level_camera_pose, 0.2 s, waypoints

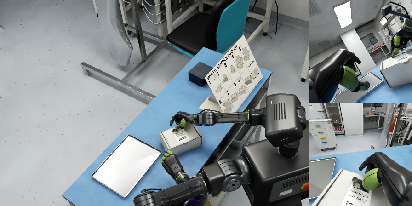R -57 1499 1206, -65 75 -16, -41 -17 90, 14, tips 21 27 124, 15 69 125, 7 43 75, -10 41 66, -21 39 59. L -86 1464 992, -34 61 72, 36 79 -50, 40, tips 15 -9 124, 15 -84 125, 7 -44 74, -10 -40 66, -21 -39 59. Base. Camera 1593, -8 73 68, 99 11 0
R486875551435575484459483590014t500500500i500500500m500500500r500500500l500500500 L479866498466561572536579450040t500500500i500500500m500500500r500500500l500500500 B500500500

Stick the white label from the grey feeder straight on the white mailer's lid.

R486877552436575485459483590018t492496501 L478866498
